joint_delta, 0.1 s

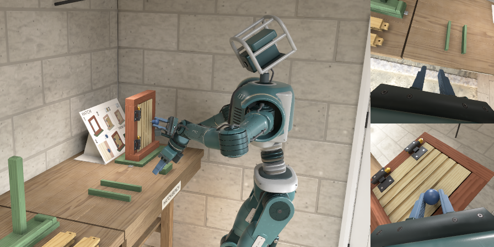R joints 28 57 -47 43 -146 -65 -20, 557 -537 183, 89 32 34, -12 -55 83, 32. L joints 89 74 -99 134 56 -60 54, 427 238 200, 53 -16 -83, -27 -96 1, 30. Torso joints 445. Base. Camera 201 1813 804, 8 -96 -25, -100 -9 4

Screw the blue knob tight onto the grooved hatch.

R520499468486517493499492 L500500500500501500500500 B500500500
